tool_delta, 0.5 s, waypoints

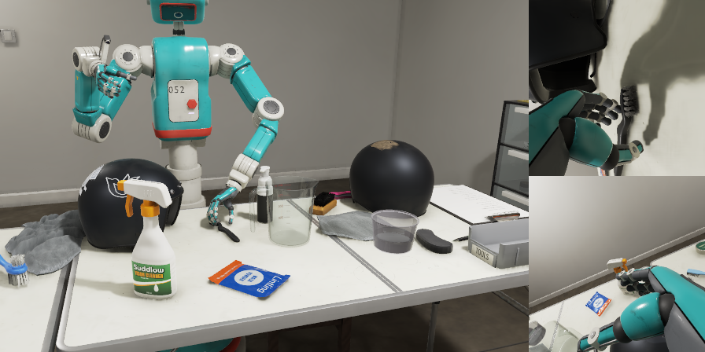R -320 93 1091, 94 30 -16, -22 19 -96, 63, tips 10 -8 81, 14 69 82, 3 70 83, -8 70 80, -19 69 68. L -108 455 1136, 14 87 -48, 93 5 37, 33, tips 9 -10 82, 14 -53 83, 3 -53 82, -8 -54 80, -19 -54 72. Camera 468, 0 28 96, 100 0 0

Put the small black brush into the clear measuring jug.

R500501500500500500500 L502499503500500500501t500500500i500500500m500500500r500499500
